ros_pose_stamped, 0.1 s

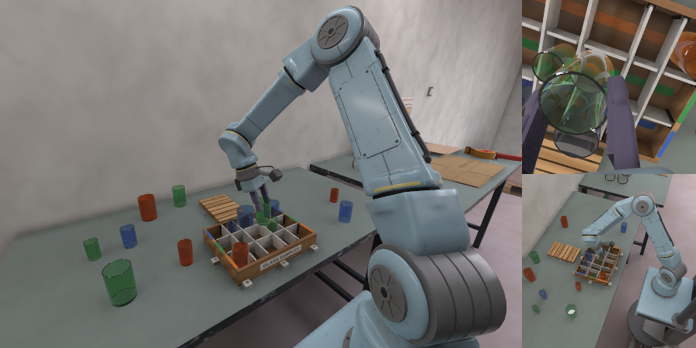R 475 -22 157, -30 -18 -94, -50 86 0, 44. Base. Camera -4 315 476, 76 -54 -35, -58 -82 1
pose: {position: {x: 0.4748, y: -0.0217, z: 0.1570}, orientation: {x: 0.256, y: -0.950, z: 0.047, w: 0.170}}
gripper: {position: 0.0440}
base: {forward: 0.0000, left: 0.0000, turn_left: 0.000}

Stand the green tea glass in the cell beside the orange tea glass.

pose: {position: {x: 0.4840, y: 0.0288, z: 0.1530}, orientation: {x: 0.252, y: -0.952, z: 0.044, w: 0.170}}
gripper: {position: 0.0343}
